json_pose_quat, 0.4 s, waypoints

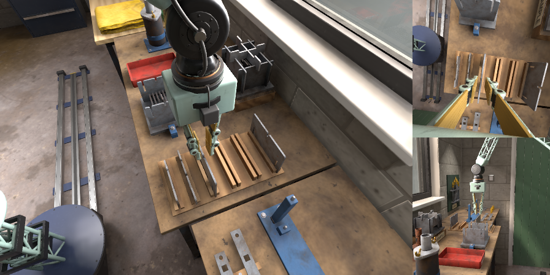R 773 -140 949, 0 1 -100, 100 0 0, 24. Camera 679 -438 1429, 19 55 -81, 93 -37 -3
{"arm": {"position": [0.773, -0.140, 0.949], "rotation": [0.003, -0.709, -0.706, -0.002], "gripper": 0.024}}

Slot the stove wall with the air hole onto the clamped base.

{"arm": {"position": [0.774, -0.138, 0.898], "rotation": [-0.001, -0.709, -0.705, -0.001]}}
